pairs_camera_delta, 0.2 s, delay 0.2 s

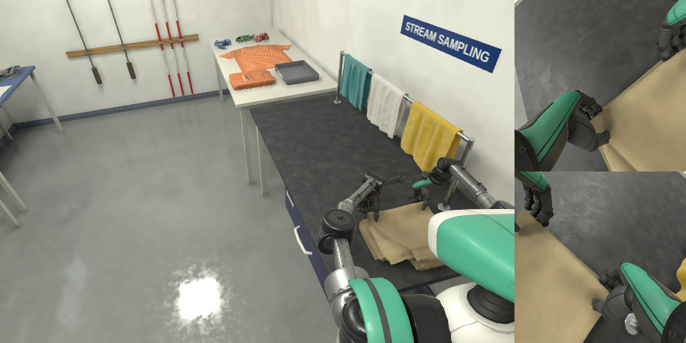R 672 144 1301, 10 96 26, -39 -20 90, 17, tips 16 34 123, 21 65 125, 4 66 125, -13 62 122, -28 64 109. L 470 181 1275, 24 93 28, 5 28 -96, 27, tips 15 -26 124, 21 -67 125, 4 -68 125, -12 -68 122, -28 -70 109. Base. Camera 1830, -7 -78 -62

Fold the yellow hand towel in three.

R: position x=-1 y=-2 z=+1 rotation rx=+0.3 ry=-0.4 rz=+0.4 grip=+2 thumb thumb_x=+0 thumb_y=-3 thumb_z=+0 index index_x=+0 index_y=+1 index_z=+0 ring ring_x=+0 ring_y=-1 ring_z=+0 little little_x=+0 little_y=-1 little_z=+0 | L: position x=-2 y=-6 z=+2 rotation rx=+1.0 ry=-0.1 rz=+0.0 grip=-1 thumb thumb_x=+0 thumb_y=+0 thumb_z=+0 index index_x=+0 index_y=+0 index_z=+0 middle middle_x=+0 middle_y=+0 middle_z=+0 ring ring_x=+0 ring_y=+0 ring_z=+0 little little_x=+0 little_y=+0 little_z=+0 | base forward=+0 left=+0 turn_left=+0.0
